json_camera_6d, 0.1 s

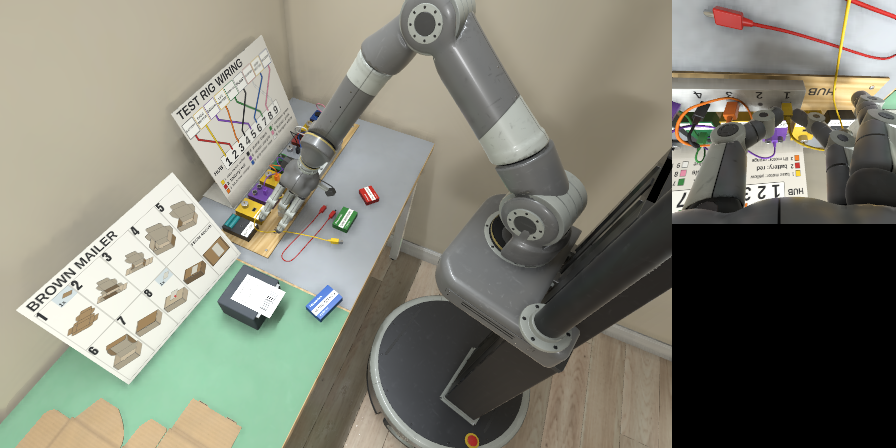R -144 -71 1173, -39 47 79, -41 68 -61, 8, tips 0 -12 175, 30 96 176, 0 19 178, -30 95 176. Base. Camera 1777, 0 -58 -82
{"arm": {"position": [-0.144, -0.071, 1.173], "rotation": [0.823, 0.562, 0.077, -0.409, 0.682, -0.607], "gripper": 0.008, "thumb": [0.000, -0.012, 0.175], "index": [0.030, 0.096, 0.176], "middle": [0.000, 0.019, 0.178], "ring": [-0.030, 0.095, 0.176]}, "base": [0.000, 0.000, 0.000]}

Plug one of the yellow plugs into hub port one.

{"arm": {"position": [-0.143, -0.065, 1.181], "rotation": [0.825, 0.560, 0.073, -0.409, 0.682, -0.606], "gripper": 0.000, "thumb": [0.000, 0.011, 0.164], "index": [0.030, 0.096, 0.176], "middle": [0.000, -0.016, 0.160], "ring": [-0.030, 0.095, 0.176]}, "base": [0.000, 0.000, 0.000]}
